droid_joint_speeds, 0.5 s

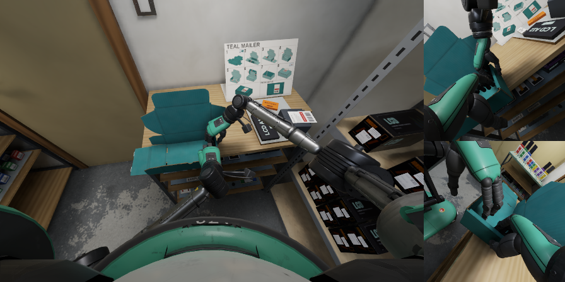R joints 49 20 -59 68 81 -73 -72, 470 -22 864, 1 -4 -100, -24 97 -4, 4, tips 16 43 122, 22 62 125, 4 61 125, -12 60 121, -27 59 109. L joints 0 11 -52 115 -37 -79 57, 361 -6 882, 21 4 -98, -97 -8 -21, 83, tips 15 2 124, 21 -97 126, 4 -96 125, -13 -96 122, -27 -93 108. Torso joints 361. Base. Head 0 53. Camera 86 0 1409, 58 0 -81, 0 -100 0

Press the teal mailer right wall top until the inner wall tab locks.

[0.00, 0.00, 0.00, 0.00, 0.00, 0.00, 0.00, 1.00, 0.000, 0.000, 0.000, 0.000, 0.000, 0.000, 0.000, 0.000, 0.000, 0.000, 0.000, 0.000, 0.000, 0.000, 0.000, 0.03, -0.06, -0.02, -0.06, -0.02, -0.01, 0.00, 0.12, 0.000, 0.000, 0.000, 0.000, 0.000, 0.000, 0.000, 0.000, 0.000, 0.000, 0.000, 0.000, 0.000, 0.000, 0.000, 0.000, 0.000, 0.000, 0.000, 0.00, 0.00]
